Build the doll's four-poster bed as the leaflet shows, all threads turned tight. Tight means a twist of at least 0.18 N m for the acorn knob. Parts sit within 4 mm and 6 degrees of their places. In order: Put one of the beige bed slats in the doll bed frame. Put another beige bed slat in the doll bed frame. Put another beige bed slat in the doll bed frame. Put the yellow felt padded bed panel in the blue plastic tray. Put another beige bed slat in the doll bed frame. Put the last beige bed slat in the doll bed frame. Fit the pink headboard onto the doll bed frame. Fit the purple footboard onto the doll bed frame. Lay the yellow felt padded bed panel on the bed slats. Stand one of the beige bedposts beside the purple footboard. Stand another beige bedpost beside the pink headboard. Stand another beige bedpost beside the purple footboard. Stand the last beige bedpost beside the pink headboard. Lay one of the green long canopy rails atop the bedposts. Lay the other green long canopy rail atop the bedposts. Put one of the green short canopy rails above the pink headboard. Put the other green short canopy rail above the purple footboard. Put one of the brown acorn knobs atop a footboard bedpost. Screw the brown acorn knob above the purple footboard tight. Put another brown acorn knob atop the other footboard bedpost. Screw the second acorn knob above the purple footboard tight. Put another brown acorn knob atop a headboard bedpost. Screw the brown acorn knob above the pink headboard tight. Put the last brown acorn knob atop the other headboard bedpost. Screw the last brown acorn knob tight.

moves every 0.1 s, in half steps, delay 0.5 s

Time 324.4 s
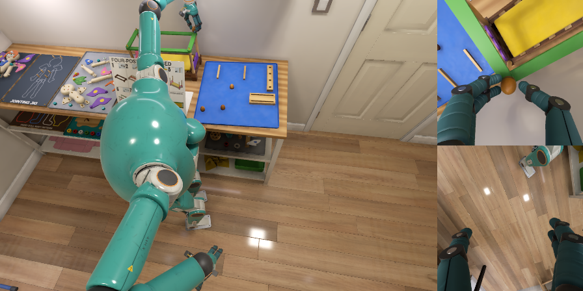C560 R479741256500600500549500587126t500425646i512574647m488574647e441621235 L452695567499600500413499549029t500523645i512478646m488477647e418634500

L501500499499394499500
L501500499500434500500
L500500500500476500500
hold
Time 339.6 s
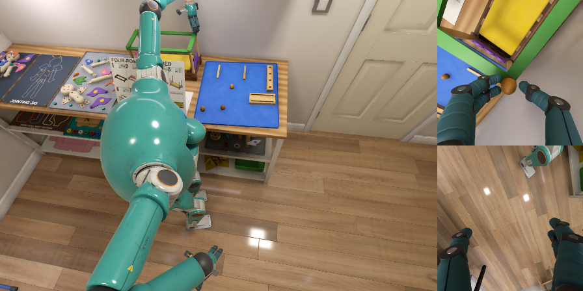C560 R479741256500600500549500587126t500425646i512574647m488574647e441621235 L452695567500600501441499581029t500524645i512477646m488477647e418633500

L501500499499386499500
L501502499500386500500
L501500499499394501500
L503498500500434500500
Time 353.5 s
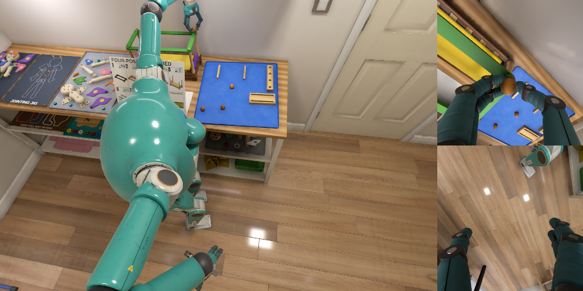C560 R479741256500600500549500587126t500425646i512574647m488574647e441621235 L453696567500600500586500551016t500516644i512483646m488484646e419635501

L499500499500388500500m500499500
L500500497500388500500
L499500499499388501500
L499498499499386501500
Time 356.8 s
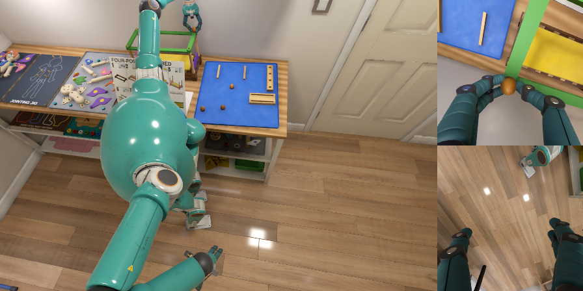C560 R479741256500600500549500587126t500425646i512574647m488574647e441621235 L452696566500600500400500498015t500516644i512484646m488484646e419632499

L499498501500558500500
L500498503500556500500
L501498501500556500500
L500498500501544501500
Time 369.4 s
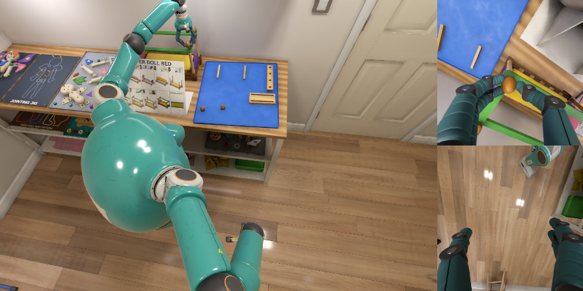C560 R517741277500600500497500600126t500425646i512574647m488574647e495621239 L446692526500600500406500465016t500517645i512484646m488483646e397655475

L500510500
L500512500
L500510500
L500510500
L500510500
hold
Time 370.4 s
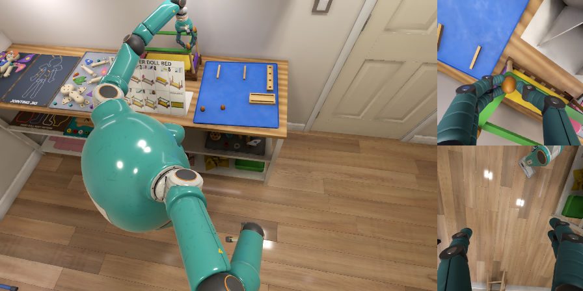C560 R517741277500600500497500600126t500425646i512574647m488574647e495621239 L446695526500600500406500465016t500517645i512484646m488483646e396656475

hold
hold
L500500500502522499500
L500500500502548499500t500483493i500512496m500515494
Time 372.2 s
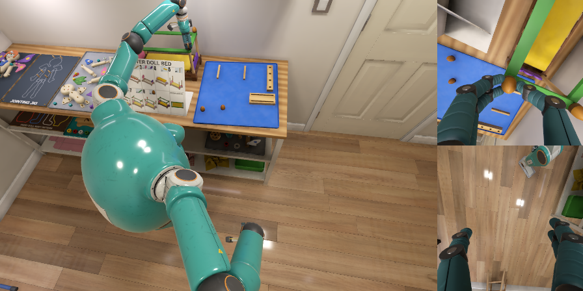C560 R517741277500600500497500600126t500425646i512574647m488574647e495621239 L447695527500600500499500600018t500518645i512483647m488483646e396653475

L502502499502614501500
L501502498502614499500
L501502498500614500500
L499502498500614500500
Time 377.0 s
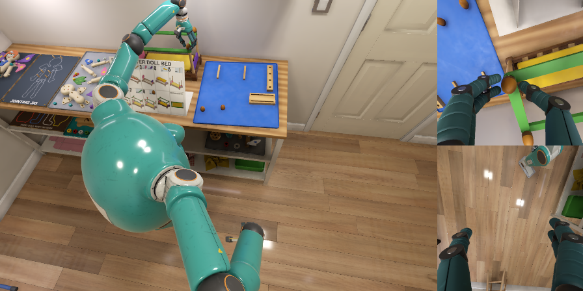C560 R517741277500600500497500600126t500425646i512574647m488574647e495621239 L446695527500600500404500528030t500524646i512477647m488477647e395655475

hold
L500498500500500500500
hold
Lt500496500i500505500m500504500
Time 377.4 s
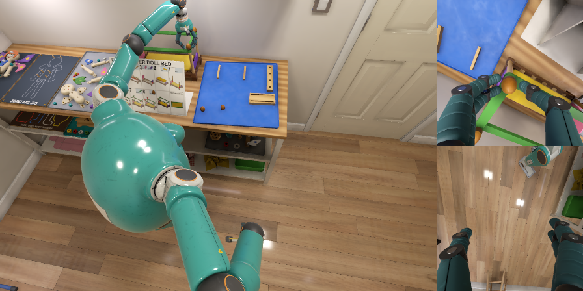C560 R517741277500600500497500600126t500425646i512574647m488574647e495621239 L446695526500600500412500453030t500524646i512477647m488477647e395656475

L500500500500502500500t500495500m500505500
L499500498500504500500t500495500i500505500m500505500
L499500498500508500500t500497499i500502499m500502499
L500502500500520500500t500488496i500509497m500509497
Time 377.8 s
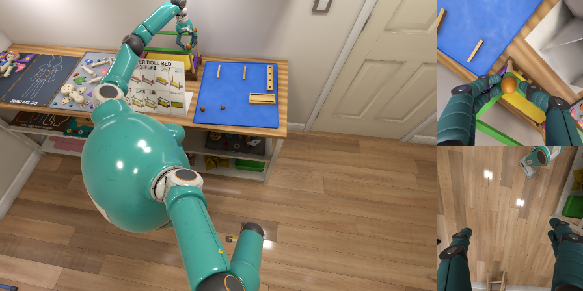C560 R517741277500600500497500600126t500425646i512574647m488574647e495621239 L446695526500600501414500449030t500524646i512477647m488477647e395656475

L498502501500556500500t500481491i500515494m500515494
L498500501500590500500t500479491i500517494m500517494
L499498502501606502500t500481491m500516494
L501498502501610502500t500484493i500514495m500514495
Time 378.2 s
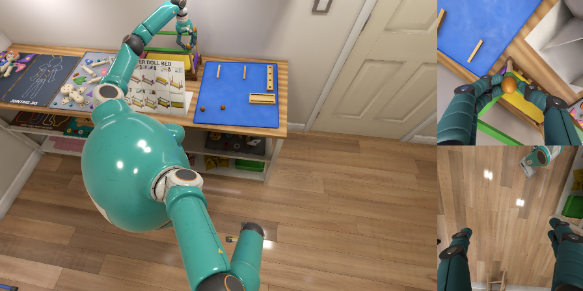C560 R517741277500600500497500600126t500425646i512574647m488574647e495621239 L446695526500600501413500451022t500520646i512481647m488481647e395656475

L501498502500612500500t500487495i500512496m500512496
L501498502502612499500i500511496m500511496
L501500502502612499500
L502500501501612502500t500487495m500511497
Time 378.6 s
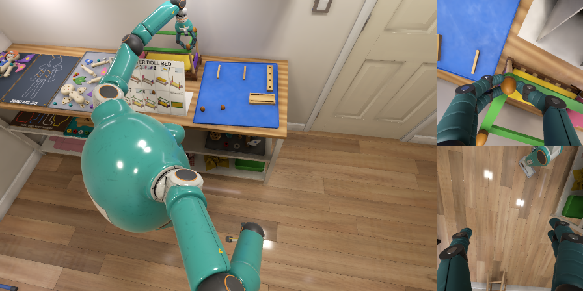C560 R517741277500600500497500600126t500425646i512574647m488574647e495621239 L446696526500600500400500497017t500517644i512483646m488483646e395655475

L502500501501612502500i500510497m500510497
L502500501500612500500
L501500502500612500500t500488496
L502500499502612501500
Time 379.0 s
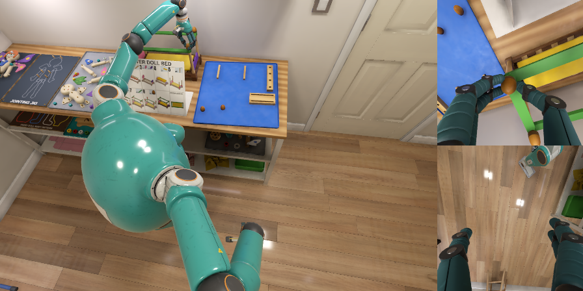C560 R517741277500600500497500600126t500425646i512574647m488574647e495621239 L446695527500600501431500572017t500517645i512483646m488483646e395654475

L504500499502612501500t500489496i500509497m500509497
L504500499500610500500
L504500499500610500500t500490496i500508497m500508497
L501500498502612499500
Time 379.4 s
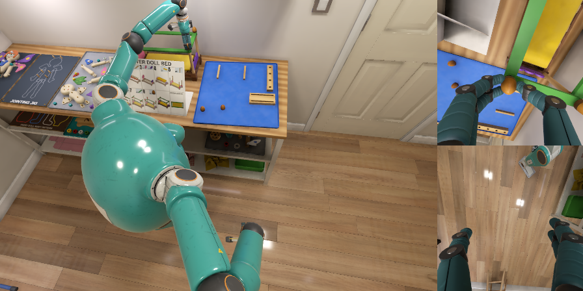C560 R517741277500600500497500600126t500425646i512574647m488574647e495621239 L446695527500600500507500600017t500517645i512483646m488483646e396653475

L499500498502612499500m500507498
L499500498501612502500t500491496
L501500498501612502500
L501500498500612500500
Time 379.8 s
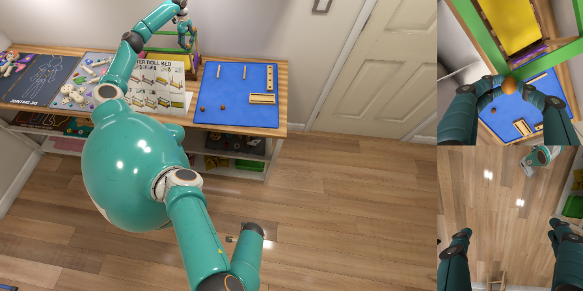C560 R517741277500600500497500600126t500425646i512574647m488574647e495621239 L447695527500600500578500562017t500518645i512483646m488483646e396652475

L499500496502612499500
L497500497502612499500t500488496i500509497m500509497
L498500499500610500500
L499500498501610502500i500510497
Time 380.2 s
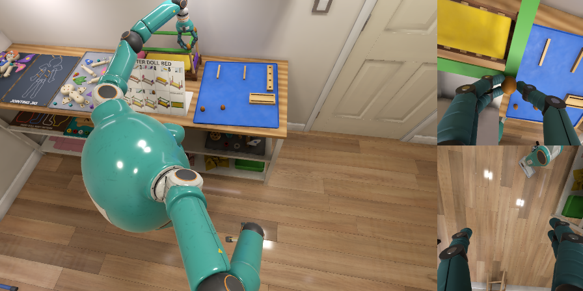C560 R517741277500600500497500600126t500425646i512574647m488574647e495621239 L447696527500600500599500484018t500518645i512483646m488483646e396652475

L499500498502612501500
L498500499502612499500
L496500499500612500500
L496500499500604500500t500490497i500509497m500508498
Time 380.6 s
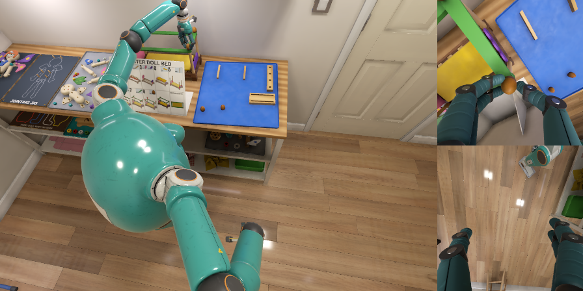C560 R517741277500600500497500600126t500425646i512574647m488574647e495621239 L447696526500600500554500416018t500518645i512483646m488483646e394651475

L498500501500566500500
Lt500491497i500508497
Lt500492497m500507498
Lt500493497i500507498
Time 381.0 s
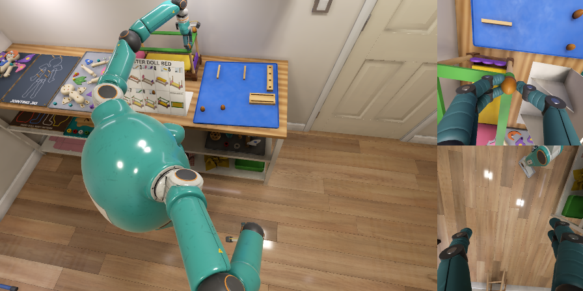C560 R517741277500600500497500600126t500425646i512574647m488574647e495621239 L447696526500600501465501406017t500517645i512483646m488483646e393651475

Lt500495498i500505498m500505498
L502502499500494500500t500498499i500502499m500502499
L502502499500482500500t500501500i500499500m500499500
L502500501500446500500t500502500i500498500m500498500
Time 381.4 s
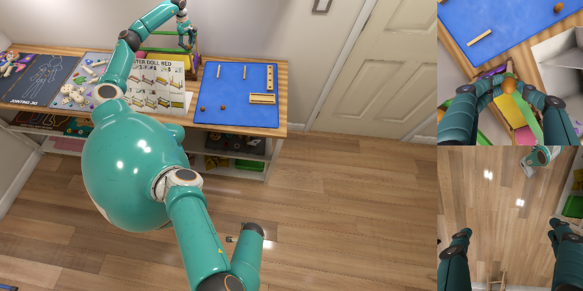C560 R517741277500600500497500600126t500425646i512574647m488574647e495621239 L446696526500600500439500420018t500517645i512483646m488482646e393651475

L502500501500410500500t500503500i500497500m500497500e506508500
L502500499499392498500t500504500i500496500m500496500
L502500499498390499500
L501500502498388501500
L502500501500388500500
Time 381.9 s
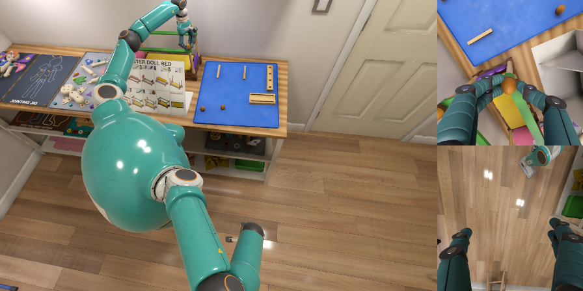C560 R517741277500600500497500600126t500425646i512574647m488574647e495621239 L447696526500600501449500414020t500519645i512482647m488481646e394651475

L501500502500388500500t500501500i500499500
L499500502499388498500
L501500502499388498500
L501500502498388501500
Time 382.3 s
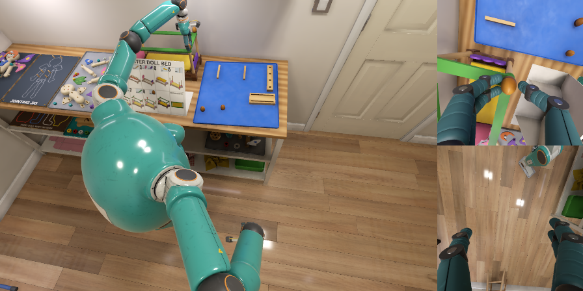C560 R517741277500600500497500600126t500425646i512574647m488574647e495621239 L447696526500600500535500406028t500523645i512478647m488477646e395652475

L501498502498388501500
L499498502500388500500
L499500502500388500500
L498502501500388500500
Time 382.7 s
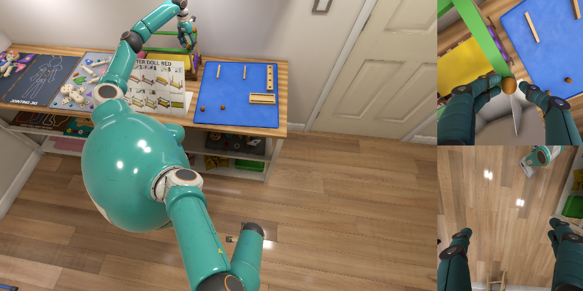C560 R517741277500600500497500600126t500425646i512574647m488574647e495621239 L447696526500600500589500454029t500524645i512477647m488477646e395652475

L498500501499390498500
L498500501499390498500
L498500501498388499500
L498500501498388501500e504510499
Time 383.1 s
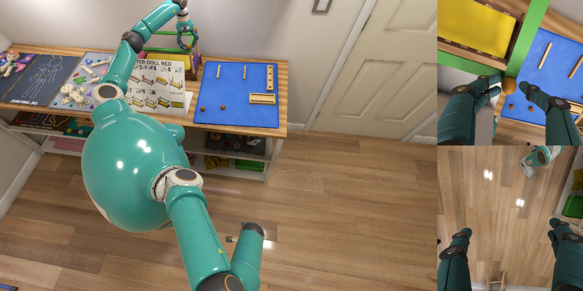C560 R517741277500600500497500600126t500425646i512574647m488574647e495621239 L447696527500600500594500535030t500524645i512477647m488477646e396652475

L498500501500388500500
L499500498500388500500
L498498499498388499500
L499500498498388499500
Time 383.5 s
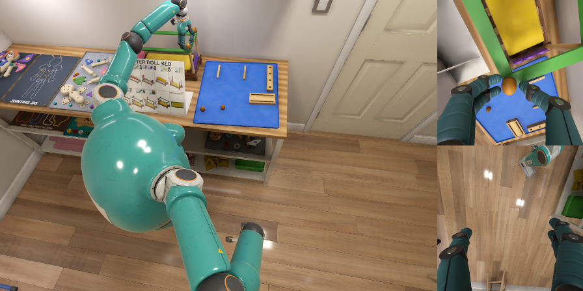C560 R517741277500600500497500600126t500425646i512574647m488574647e495621239 L447696527500600500528500596030t500524645i512477647m488477646e395653475

L499500498500388500500
L501500498500388500500
L499500498499388498500
L499500498498390499500
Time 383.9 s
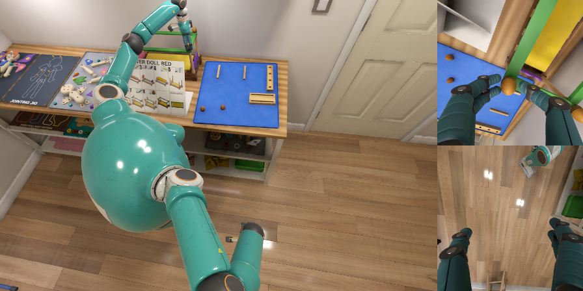C560 R517741277500600500497500600126t500425646i512574647m488574647e495621239 L446695527500600500447500585030t500524645i512477647m488477646e395655475

L499500498498388499500
L501500498500396500500
L501500498500436500500
L500500500500476500500
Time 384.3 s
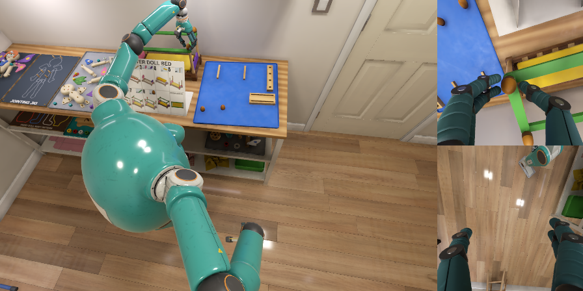C560 R517741277500600500497500600126t500425646i512574647m488574647e495621239 L446695526500600501404500528030t500524645i512477647m488477646e395655475

hold
hold
L500500500500502500500t500496500i500504500m500504500
L500500500500504500500i500505500m500505500
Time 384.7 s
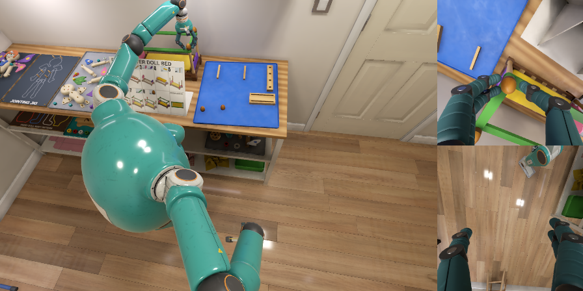C560 R517741277500600500497500600126t500425646i512574647m488574647e495621239 L446696526500600501411500454030t500524645i512477647m488477646e395656475

L500500500500508500500t500495500i500505500
L500498500500520500500t500499500i500501500m500501500
L498498501500556500500t500493497i500505498m500505498
L499500502500590500500t500483493i500513495m500513495
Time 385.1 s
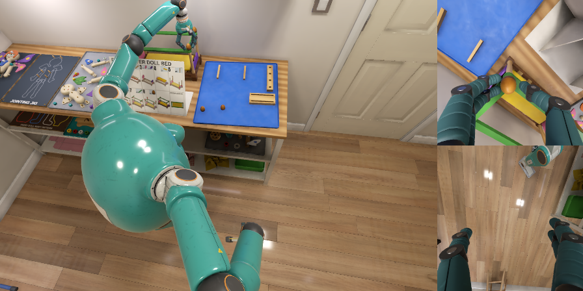C560 R517741277500600500497500600126t500425646i512574647m488574647e495621239 L446696526500600501414500450029t500523645i512477647m488478646e395656475

L499502502500606500500t500477490i500518493m500518493
L501500502501612502500t500476488i500520491m500519492
L501500502502612501500m500519492
L502500501502612499500t500476488i500521491m500520492
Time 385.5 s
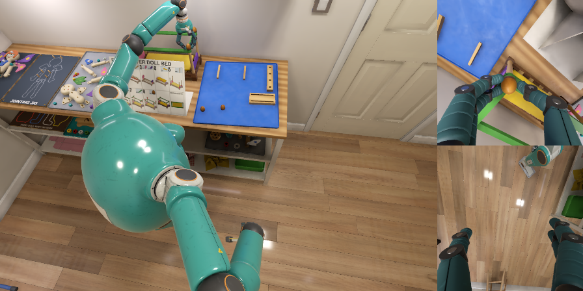C560 R517741277500600500497500600126t500425646i512574647m488574647e495621239 L446695526500600501405500469021t500519645i512481647m488481646e395656475

L501500502500612500500i500521492
L501500502501612502500
L502500501501612502500
L502500501500612500500
